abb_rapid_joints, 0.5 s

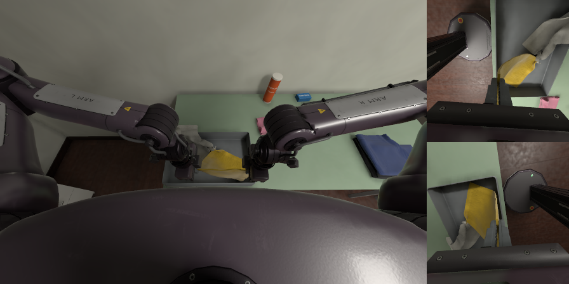R joints 99 44 -112 143 -73 -12 100, 275 -134 329, 4 5 -100, -100 7 -4, 4. L joints 94 37 -109 138 -66 -13 93, 279 67 323, 2 -18 -98, 100 -8 3, 3. Torso joints 940. Base. Head 0 62. Camera 120 -1 851, 47 0 -88, 0 -100 0
T_ROB_R: MoveAbsJ [98.7,44.0,-112.1,143.1,-72.7,-11.7,100.0], vmax, fine, tool0;
T_ROB_R: g_MoveTo 3.8;
T_ROB_L: MoveAbsJ [94.0,37.1,-108.7,137.8,-66.5,-12.6,92.6], vmax, fine, tool0;
T_ROB_L: g_MoveTo 2.7;
Set_torso [939.6];
Set_base [0.0,0.0,0.0];
Set_head [0.0,62.0];

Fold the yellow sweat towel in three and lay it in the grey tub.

T_ROB_R: MoveAbsJ [101.5,44.9,-111.7,143.7,-72.8,-8.8,99.9], vmax, fine, tool0;
T_ROB_R: g_MoveTo 6.1;
T_ROB_L: MoveAbsJ [94.9,36.9,-107.6,137.2,-67.0,-10.6,92.6], vmax, fine, tool0;
T_ROB_L: g_MoveTo 0.0;
Set_base [0.1,0.0,0.0];
